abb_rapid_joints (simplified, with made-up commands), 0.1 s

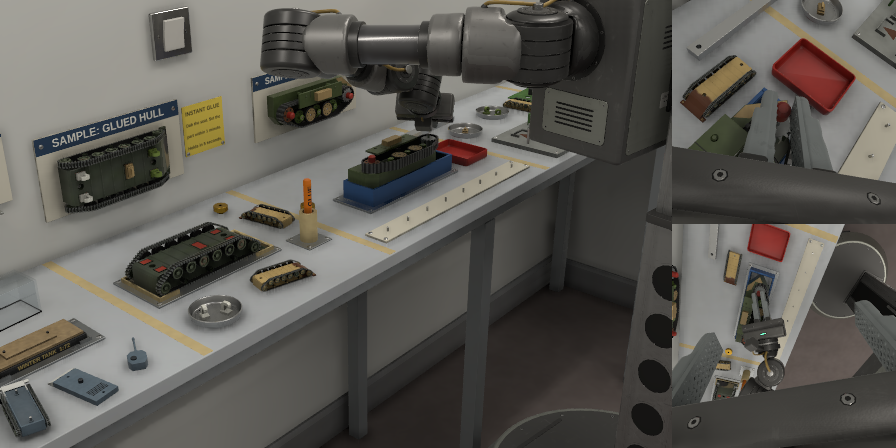R joints 163 -3 -138 83 -50 78 -136, 457 -76 507, 0 0 -100, -79 -61 0, 110. L joints 90 38 -117 132 -11 -41 -83, 476 52 120, 49 -65 -57, -80 -60 0, 13. Torso joints 694. Base. Camera -720 1329 694, 69 -59 -42, -65 -76 -2
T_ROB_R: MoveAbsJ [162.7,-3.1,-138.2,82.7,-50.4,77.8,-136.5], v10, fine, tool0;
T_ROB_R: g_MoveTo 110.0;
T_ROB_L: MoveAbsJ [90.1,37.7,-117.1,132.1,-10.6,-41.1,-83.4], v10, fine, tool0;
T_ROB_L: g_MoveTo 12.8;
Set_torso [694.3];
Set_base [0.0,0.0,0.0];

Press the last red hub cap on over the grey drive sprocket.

T_ROB_R: MoveAbsJ [162.6,-3.2,-138.2,82.6,-50.4,77.9,-136.5], v10, fine, tool0;
T_ROB_L: MoveAbsJ [89.8,38.0,-117.1,132.1,-10.4,-41.1,-83.7], v20, fine, tool0;
T_ROB_L: g_MoveTo 0.0;
Set_base [0.1,0.0,0.0];
